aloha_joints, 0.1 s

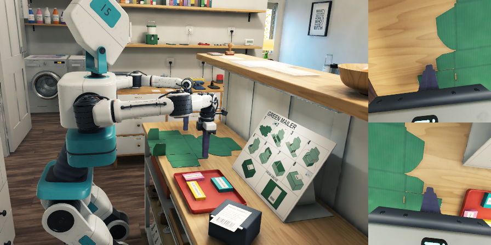R joints 96 7 -103 66 101 -81 57, 536 -19 832, 0 0 -100, 1 -100 0, 0. L joints 87 53 -87 77 -92 90 -156, 533 374 832, -1 0 -100, 0 -100 0, 0. Torso joints 279. Base. Camera 132 -1316 1400, 22 93 -29, 98 -22 3
[1.513, 0.927, -1.522, 1.341, -1.602, 1.569, -2.725, 0.00, 1.676, 0.121, -1.797, 1.148, 1.755, -1.418, 0.989, 0.00, 0.279, 0.000, 0.000, 0.000]

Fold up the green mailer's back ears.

[1.495, 0.921, -1.526, 1.348, -1.608, 1.550, -2.712, 0.00, 1.660, 0.111, -1.802, 1.144, 1.746, -1.405, 1.005, 0.00, 0.279, 0.000, 0.000, 0.000]
